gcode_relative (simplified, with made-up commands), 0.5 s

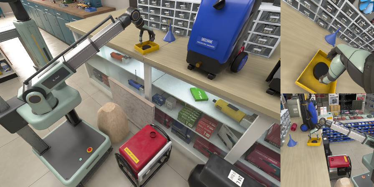R 372 733 1016, 0 0 -100, 34 94 0, 73, tips 15 3 124, 21 91 125, 4 91 125, -13 91 122. Camera 948 -162 1437, -44 60 -67, 83 56 -4

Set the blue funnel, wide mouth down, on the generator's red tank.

G91 G1 X0.2 Y-0.1 Z42.4 A0.0 B0.0 C0.0 S72.8
